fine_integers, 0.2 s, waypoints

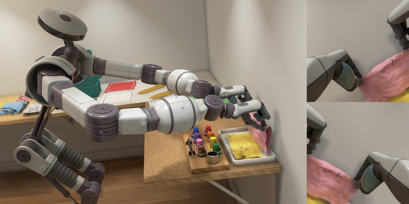R 1006 -424 158, 57 1 -82, 82 0 57, 0, tips 16 40 152, 27 55 152, 9 56 79. L 1004 -219 155, 57 0 -82, -82 0 -57, 0, tips 22 -40 153, 28 -58 153, 9 -56 78. Base. Camera 589 -1621 759, -3 94 -34, 99 -2 -13
100600,-42441,15752,18721,18799,6029,0,1617,4028,15220,2726,5521,15207,853,5578,7877,100406,-21896,15452,-18736,18719,-5833,0,2206,-3955,15320,2806,-5831,15328,914,-5581,7841,0,0,0

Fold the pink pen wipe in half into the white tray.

100267,-42404,14796,18693,18753,6131,0,2342,5541,14806,2894,4510,14777,856,5580,7868,100047,-21890,14533,-18724,18722,-5829,0,2327,-5620,14828,2874,-4474,14705,911,-5583,7831,-11,-16,2
